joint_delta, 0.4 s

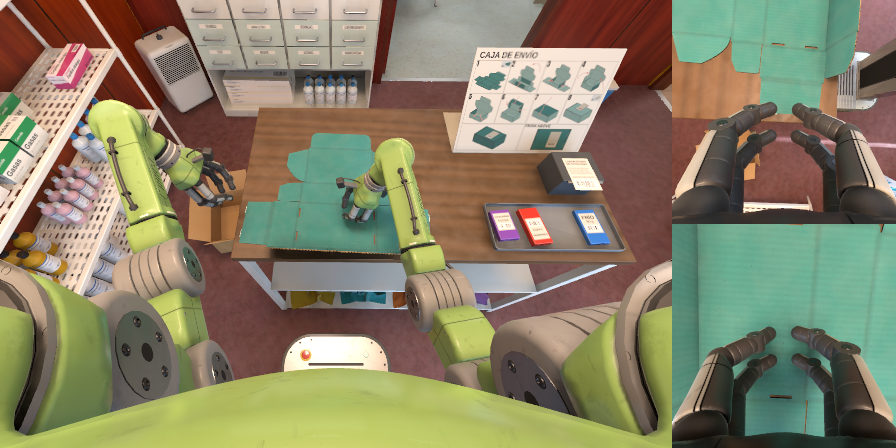R joints -9 -8 55 53 59 -118 50, 502 -42 25, 0 34 -94, 100 3 1, 16, tips 18 -16 147, 18 16 146, -18 17 147, -18 -17 147. L joints 26 -6 80 30 88 -150 45, 491 288 135, 0 -44 -90, -100 -1 0, 16, tips 18 16 146, 18 -16 147, -18 -17 147, -18 16 147. Torso joints 734. Base. Head 0 63. Camera 91 3 741, 46 0 -89, 0 -100 0

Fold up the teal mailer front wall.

R449391588570489457590514t500493500i500507500m500506499r500486503 L503493509500504496501501t500500500i500500500m500500500r500500500 B500500500
